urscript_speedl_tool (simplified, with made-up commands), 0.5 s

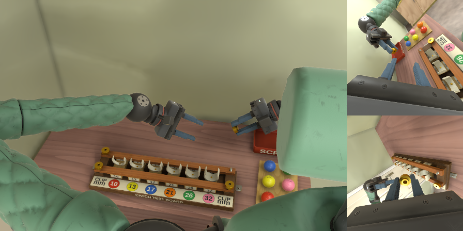R 203 837 859, -87 50 -5, 50 84 -22, 28. L 59 804 816, 85 52 5, -45 79 -42, 46. Base. Camera 1022, -1 67 74, 100 1 0

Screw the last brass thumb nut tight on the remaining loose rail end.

right: speedl(in_tool([-0.071, -0.060, 0.012, 1.00, -0.27, -0.01]), a=5)
right: rq_move(210)
left: speedl(in_tool([0.019, -0.043, 0.062, 0.31, 0.33, -1.51]), a=5)
left: rq_move(149)
set_base([0.000, 0.000, 0.000])
